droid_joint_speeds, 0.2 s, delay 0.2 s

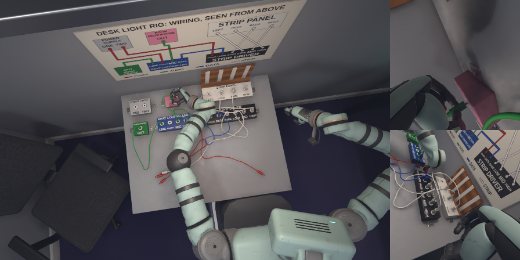R joints 91 81 -63 120 104 -70 50, 512 -175 175, 0 0 -100, 82 58 0, 11, tips 15 23 91, 15 56 92, 5 37 62. L joints 94 37 -99 59 59 -100 69, 710 317 48, -1 93 -36, -100 0 2, 0, tips 13 -31 90, 15 -47 93, 6 -38 53. Torso joints 162. Base. Camera 355 232 1150, 17 -1 -99, -15 -99 -2

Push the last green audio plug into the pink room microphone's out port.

[0.00, 0.00, 0.00, 0.00, 0.00, 0.00, 0.00, 0.86, 0.000, 0.000, 0.000, 0.000, 0.000, 0.000, 0.000, 0.000, 0.000, -0.01, -0.01, 0.00, -0.01, -0.01, 0.01, 0.00, 1.00, 0.000, 0.000, 0.000, 0.000, 0.000, 0.000, 0.000, 0.000, 0.000, 0.000, 0.000, 0.000, 0.00]
